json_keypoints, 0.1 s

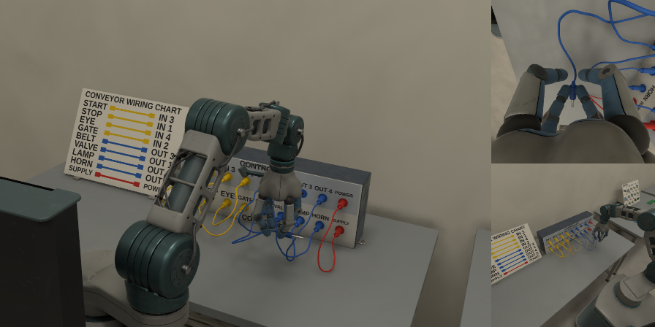R 459 -236 934, 0 0 -100, 73 -69 0, 27, tips 0 -27 158, 26 0 158, 0 19 159, -19 0 160. Base. Camera -749 -604 1625, 86 33 -38, 37 -93 5
{"arm": {"points": [459.4, -235.8, 1053.9, 442.0, -219.9, 934.0, 475.9, -251.9, 933.9], "thumb": [0.0, -26.5, 157.9], "index": [26.1, 0.0, 157.7], "middle": [0.0, 19.1, 159.3], "ring": [-18.9, 0.0, 159.6]}, "base": [0.0, 0.0, 0.000]}

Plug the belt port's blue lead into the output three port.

{"arm": {"points": [474.2, -235.9, 1073.2, 459.7, -229.0, 953.2, 488.1, -243.3, 953.2], "index": [26.8, 0.0, 157.7], "middle": [0.0, 4.7, 152.5], "ring": [-4.8, 0.0, 152.9]}, "base": [0.1, 0.0, 0.000]}
